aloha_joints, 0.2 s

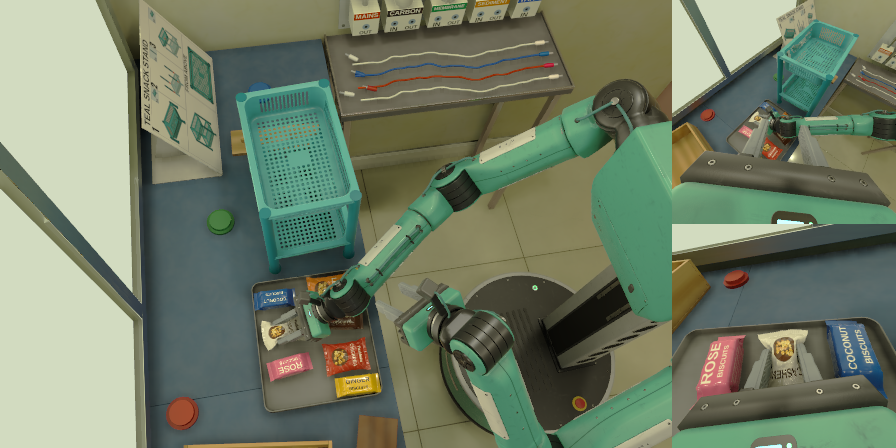R joints 45 8 -53 56 -1 -40 -128, 841 -75 22, 82 7 -57, 8 -100 -1, 38. L joints 60 16 -29 106 -118 94 -6, 633 25 444, 39 -64 -66, -89 -46 -9, 45. Torso joints 763. Base. Camera 832 318 1433, -12 -42 -90, -98 22 3
[1.047, 0.274, -0.507, 1.848, -2.065, 1.641, -0.100, 0.41, 0.784, 0.139, -0.919, 0.969, -0.026, -0.693, -2.242, 0.34, 0.763, 0.000, 0.000, 0.000]

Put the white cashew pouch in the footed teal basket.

[1.047, 0.274, -0.507, 1.849, -2.065, 1.642, -0.100, 0.41, 0.790, 0.155, -0.920, 1.018, -0.004, -0.732, -2.254, 0.34, 0.763, 0.000, 0.000, 0.000]
